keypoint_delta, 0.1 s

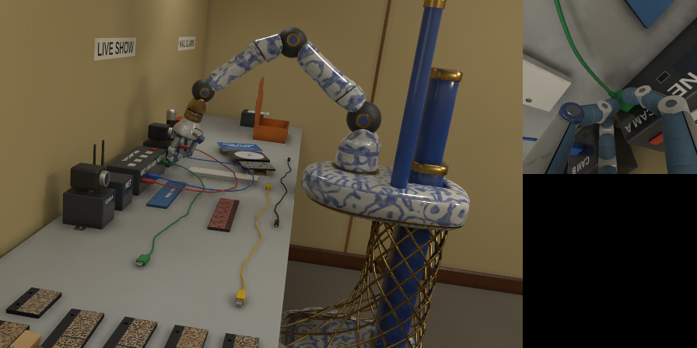R -235 455 1679, -29 96 0, -95 -28 -11, 11, tips 0 4 142, 19 13 146, -13 2 145. Base. Camera 508, 3 27 96, 99 -12 0

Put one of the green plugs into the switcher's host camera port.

R498500499513505500483496497t500484503i513506499m493509501 B500500500
